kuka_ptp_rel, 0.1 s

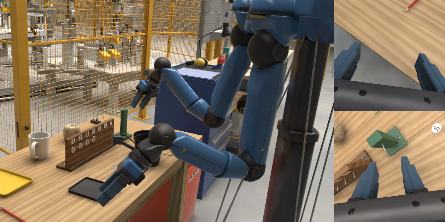R joints 17 7 127 2 -107 -147, 503 -335 173, 45 -11 -89, -69 -67 -27, 40. L joints 23 -6 123 0 -73 160, 500 394 123, 65 27 -71, 15 -96 -24, 94. Torso joints 708. Base. Camera 322 1268 635, 3 -96 -29, -100 -5 8

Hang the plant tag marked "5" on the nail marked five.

R: PTP_REL {A1 2.89, A2 1.22, A3 -3.19, A4 0.85, A5 -0.83, A6 -2.09}
